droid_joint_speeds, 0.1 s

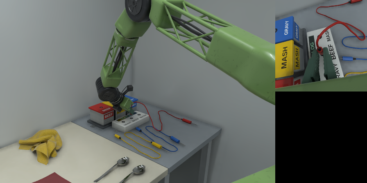R joints -8 68 82 -72 47 139, 1032 -26 69, 24 -67 -70, -94 -34 0, 12. Torso joints 865. Base. Camera -143 628 662, 81 -48 -34, -50 -87 3

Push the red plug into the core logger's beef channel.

[0.01, 0.03, -0.02, -0.03, -0.01, 0.03, 1.00, 0.001, 0.000, 0.000, 0.00]
